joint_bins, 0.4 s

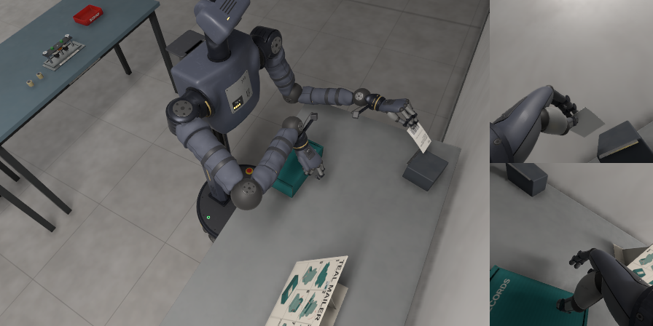R joints 77 17 -96 117 48 -94 109, 420 20 122, -17 7 -98, 98 -13 -18, 75, tips 15 2 124, 23 92 125, 6 92 125, -10 40 66, -21 39 60. L joints 8 17 13 98 -117 18 135, 656 354 194, 86 -5 -51, -51 3 -86, 0, tips 15 -42 124, 24 -53 124, 5 -52 126, -10 -43 56, -22 -41 51. Torso joints 749. Base. Camera 771 -658 1255, -41 40 -82, 78 61 -10

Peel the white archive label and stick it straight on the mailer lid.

127 129 128 122 129 133 123 199 128 128 128 128 128 128 128 128 128 128 128 128 128 128 128 132 129 125 121 129 127 126 1 128 128 128 128 128 128 128 128 128 128 128 128 128 128 128 128 56 124 149
